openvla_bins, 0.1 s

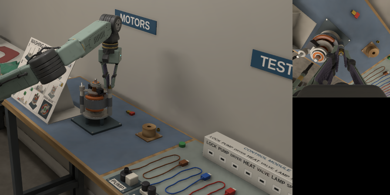R -149 -60 1696, -4 92 38, 99 10 -13, 12. Base. Camera 791, 4 -92 -38

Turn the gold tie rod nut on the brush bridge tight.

128 128 128 128 128 128 50 128 128 128
